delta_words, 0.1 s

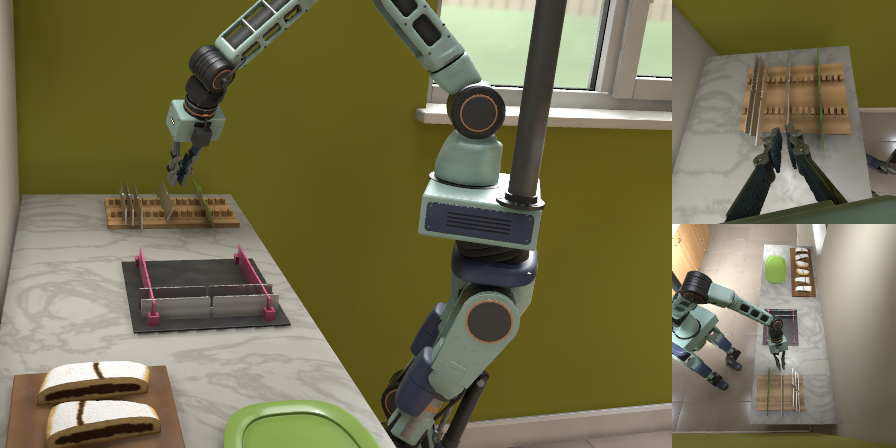R -293 444 1683, -28 86 42, 84 1 54, 10. Camera 567, 2 30 95, 100 -8 0

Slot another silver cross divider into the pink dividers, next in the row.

R left 15 down 4 away 45 cw 9 tipleft 1
